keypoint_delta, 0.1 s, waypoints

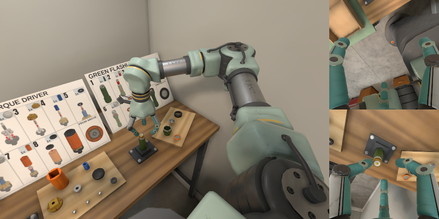R -78 448 432, -1 100 0, 78 1 63, 54, tips 0 -36 147, 31 17 147, -30 17 147. L -293 214 -61, 0 100 0, 72 0 70, 142, tips 0 82 147, 71 -41 147, -71 -41 147. Base. Head -44 39. Camera 580, 0 63 78, 100 0 0

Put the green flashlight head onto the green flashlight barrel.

R559521552515501480485501519t500500500i500500500m500500500 L501500500500500501500500501 B500500500 E503500
